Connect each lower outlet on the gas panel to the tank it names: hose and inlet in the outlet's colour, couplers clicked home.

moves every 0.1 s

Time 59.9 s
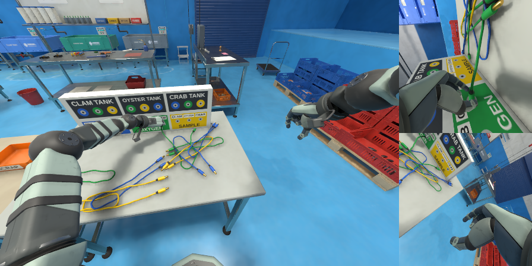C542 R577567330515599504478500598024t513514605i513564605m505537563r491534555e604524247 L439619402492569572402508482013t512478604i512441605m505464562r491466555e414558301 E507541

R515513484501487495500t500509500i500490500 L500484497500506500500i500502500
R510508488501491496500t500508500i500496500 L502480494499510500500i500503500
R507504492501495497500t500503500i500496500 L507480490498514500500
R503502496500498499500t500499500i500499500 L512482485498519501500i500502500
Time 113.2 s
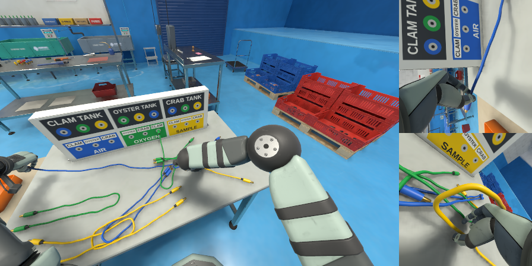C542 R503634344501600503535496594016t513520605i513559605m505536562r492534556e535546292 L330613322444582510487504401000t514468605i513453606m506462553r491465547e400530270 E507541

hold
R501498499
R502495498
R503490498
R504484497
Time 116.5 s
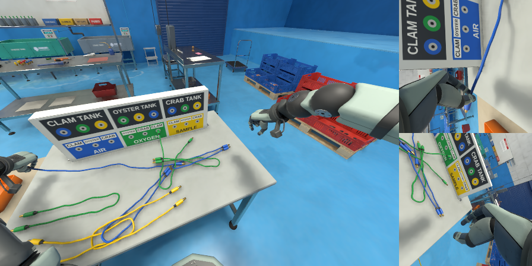C542 R556583351514598515440496580011t513523605i513555605m505536562r492534555e596526264 L330613322444582510487504401000t514468605i513453606m506462553r491465547e399530270 E507541

hold
hold
hold
hold
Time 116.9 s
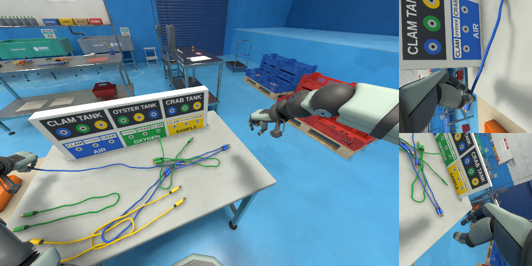C542 R556583351514598515440496580011t513523605i513555605m505536562r492534555e596526264 L330613322444582510487504401000t514468605i513453606m506462553r491465547e399530270 E507541

hold
hold
hold
R497501498500499500500e501504503
R492504496500497500500
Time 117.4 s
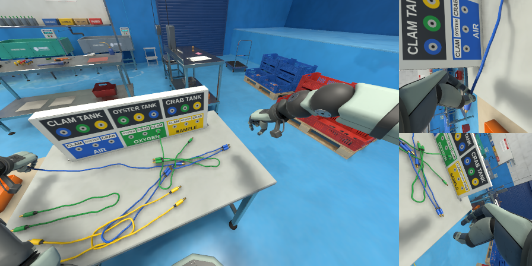C542 R555583351514598516439496579011t513523605i513555605m505536562r492534555e596526264 L330613322444582510487504401000t514468605i513453606m506462553r491465547e399530270 E507541

R484508494500495499500
R475511493501492499500
R465515490501489499500
R458519488502487499500
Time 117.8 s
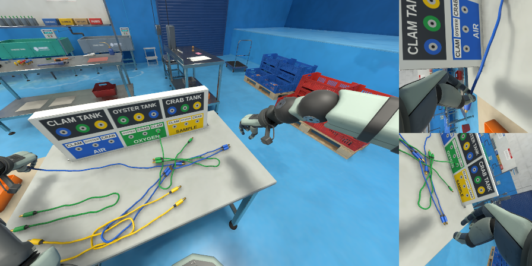C542 R545588348514597518431497572011t513523605i513555605m505536562r492534555e594527267 L329612322444582510487504401000t514468605i513453606m506462553r491465547e399530270 E507541

R454521486502486499500
R452521486502485499500
R452522486501485499500
R451522486501485499500
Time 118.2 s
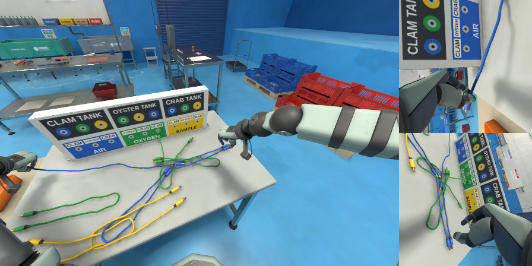C542 R525597343512597523417497555011t513523605i513555605m505536562r492534555e587527273 L330612322444582510487504401000t514468605i513453606m506462553r491465547e399530270 E507541

R451522486502484500500e478509523
R452521487502485500500e477511523
R453521487502485500500e473511522
R452521486502485500500e469512521
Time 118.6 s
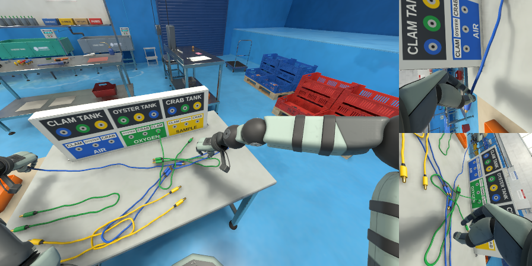C542 R503607338507596528406497535011t513523605i513555605m505536562r492534555e577531282 L330613322444582510487504401000t514468605i513453606m506462553r491465547e399530270 E507541

R451522486503485500500e467514520
R451521486503485500500e466515519
R453521487502485500500
R455522487502485500500
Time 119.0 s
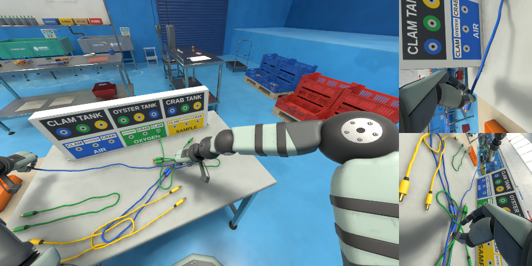C542 R482616332501595532401497514011t513523605i513555605m505536562r492534555e562537290 L330613322444582510487504401000t514468605i513453606m506462553r491465547e400530270 E507541

R462523489502487500500
R469522491502489501500
R479519493501492501500
R488516495501495501500
